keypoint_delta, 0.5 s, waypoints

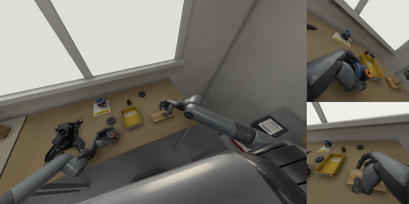R 56 562 366, -61 75 -27, -29 11 95, 15, tips 18 25 108, 26 68 109, 6 44 74, -13 40 66. L -256 624 239, 86 27 44, 47 -7 -88, 51, tips 17 -9 123, 27 -86 125, 6 -68 125, -15 -71 121. Base. Camera 663, 0 78 63, 100 0 0

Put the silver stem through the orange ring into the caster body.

R611539538458470516473478526t500500500i500500500m500500500r500500500 L500502500493501513507500487t502473496i501514499m500507498r499500500 B500500500
